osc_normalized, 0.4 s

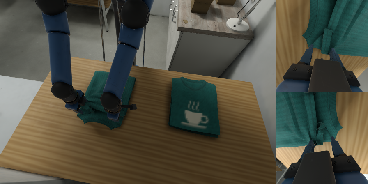R 570 -85 64, -14 0 -99, 99 0 -14, 58. L 577 115 65, -14 0 -99, -99 -1 14, 58. Base. Camera 840 251 787, -50 -7 -86, -19 98 3

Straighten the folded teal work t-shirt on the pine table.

[-0.002, 0.000, 0.057, 0.000, 0.000, 0.000, -0.23, 0.001, 0.000, 0.028, 0.000, 0.000, 0.000, -0.22, 0.000, 0.000, 0.000]
